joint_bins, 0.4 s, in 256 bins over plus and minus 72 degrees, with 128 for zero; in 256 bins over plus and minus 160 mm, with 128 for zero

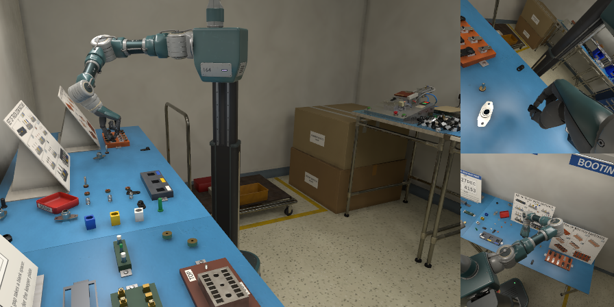R joints 81 84 -110 100 -67 85 46, 297 -386 1014, 1 0 -100, -79 61 -1, 0, tips 16 37 124, 16 59 125, 7 45 63, -10 43 56, -22 42 51. Torso joints 880. Base. Camera 1518 475 1389, -92 -26 -30, -27 96 1

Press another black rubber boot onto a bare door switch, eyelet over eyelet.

121 151 128 154 89 142 86 1 128 128 128 128 128 128 128 128 128 128 128 128 128 128 128 128 128 128 128
